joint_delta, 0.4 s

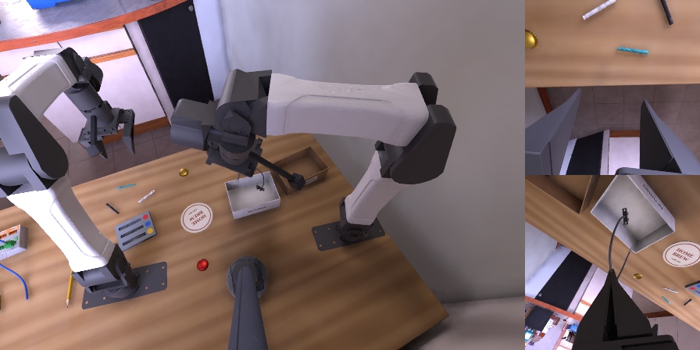R joints 71 1 88 79 114 10, 210 -60 194, 45 4 -89, -77 53 -36, 0. L joints 1 24 77 79 90 -1, 396 296 111, 0 -1 -100, 4 100 -1, 75. Camera -92 -16 632, 52 -12 -84, -23 -97 0

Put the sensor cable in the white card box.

R510507493515503531500
